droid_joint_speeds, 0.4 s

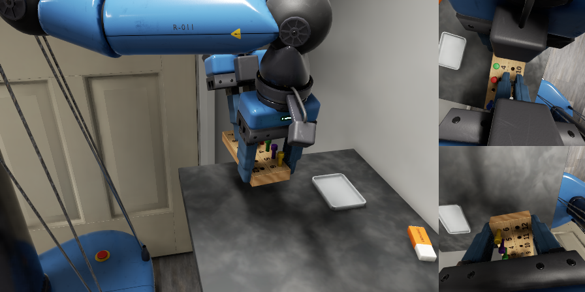R joints 24 8 87 9 -100 -120, 444 -345 107, -2 17 -98, -99 -11 0, 60. L joints -50 30 55 15 -65 -37, 429 -283 133, 5 -42 -91, -99 -11 0, 9. Torso joints 830. Camera 282 -778 418, 18 84 -52, 98 -20 0

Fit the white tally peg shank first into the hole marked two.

[0.00, 0.00, 0.00, 0.00, 0.00, 0.00, 0.47, 0.00, -0.01, 0.04, 0.00, -0.04, 0.01, 0.91, 0.000]
